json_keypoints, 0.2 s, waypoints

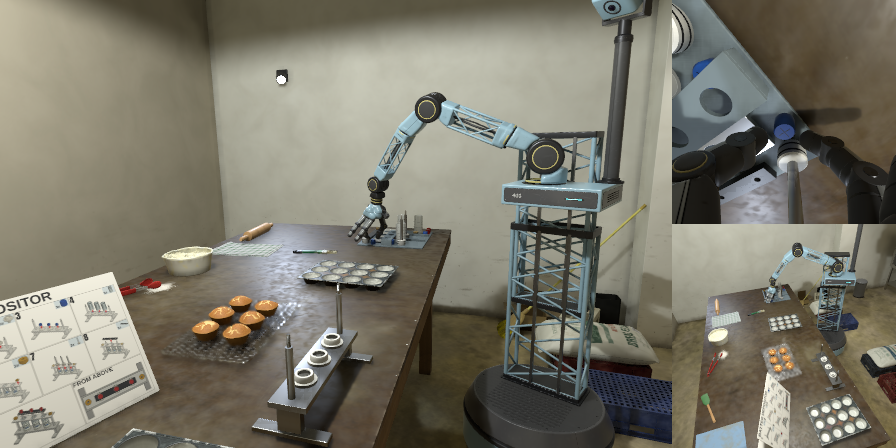R 176 -787 52, -4 -17 -99, 96 -27 1, 33, tips 0 -29 176, 30 123 159, 0 27 178, -30 125 157. Base. Camera 1865 628 566, -69 -69 -20, -70 71 -3
{"arm": {"points": [180.4, -766.9, 170.4, 150.4, -779.8, 51.9, 201.4, -794.0, 52.4], "thumb": [0.0, -29.3, 175.5], "index": [30.3, 122.7, 158.8], "middle": [0.0, 26.9, 177.7], "ring": [-30.3, 124.5, 156.8]}, "base": [0.0, 0.0, 0.000]}

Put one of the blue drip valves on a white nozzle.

{"arm": {"points": [180.2, -767.0, 157.0, 150.2, -780.1, 38.6, 201.6, -794.3, 39.1], "thumb": [0.0, -29.7, 175.7], "index": [30.3, 125.4, 156.2], "middle": [0.0, 27.3, 177.8]}, "base": [0.1, 0.0, 0.000]}
